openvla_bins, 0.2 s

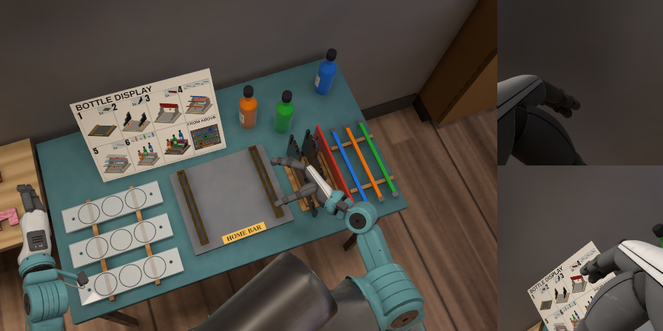R 72 42 1210, -99 8 8, -4 -89 45, 96, tips 15 -12 123, 21 106 124, 4 106 125. L -479 107 1044, -59 -23 78, -6 97 25, 96, tips 15 12 123, 21 -106 124, 4 -106 125. Base. Camera 1493, 1 -38 -93

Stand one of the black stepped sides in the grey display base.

128 128 128 128 128 128 255 128 128 128 128 128 128 128 128 128 145 130 169 113 193 112 255 128 128 128 128 128 128 128 128 128 128 128 128
